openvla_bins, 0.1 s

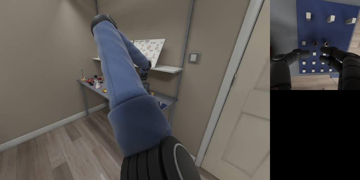R 93 103 992, 8 94 32, 71 17 -68, 25, tips 0 -25 158, 15 23 160, -15 23 160. Base. Head -72 22. Camera 1284, 0 -92 -39

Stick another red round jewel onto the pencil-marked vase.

131 134 132 128 128 128 42 128 128 128 128 128 128 128 128 128 128 128 128 128 128
